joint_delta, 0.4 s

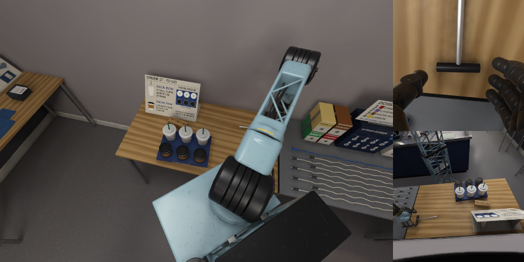R joints 60 78 -6 76 15 26 -36, 391 -667 70, 2 -1 -100, 78 -62 2, 100, tips 0 -63 176, 30 61 178, 0 60 179, -30 61 178. Torso joints 839. Base. Camera 0 168 1177, 47 -26 -84, -49 -87 0

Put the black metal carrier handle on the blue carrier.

R498508497494500495503501t500500500i500500500m500500500r500500500 B500500500
